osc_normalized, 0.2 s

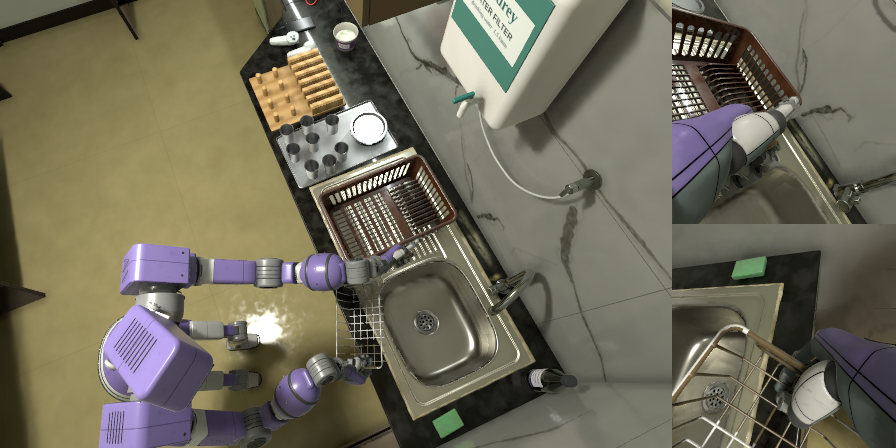R 610 -76 922, 50 58 -64, 27 -81 -52, 0, tips 15 48 119, 21 62 124, 4 53 125, -14 58 121. L 798 186 1027, 84 -37 -40, -26 -92 30, 0, tips 68 -94 79, 22 -39 60, 5 -38 52, -12 -36 48. Base. Camera 537 -127 2293, 1 35 -94, 100 -9 -2

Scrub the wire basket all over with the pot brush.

[-0.073, 0.004, -0.049, 0.032, 0.223, -0.097, 1.00, 0.000, 0.000, 0.000, 0.000, 0.000, 0.000, 0.000, -0.008, -0.002, 0.000, 0.000, 0.000, 0.000, 0.000, 0.000, 0.000, 0.000, 0.000, 1.00, 0.000, 0.000, 0.000, 0.000, 0.000, 0.000, 0.000, 0.000, 0.000, 0.000, 0.000, 0.000, 0.000, 0.000, 0.000]
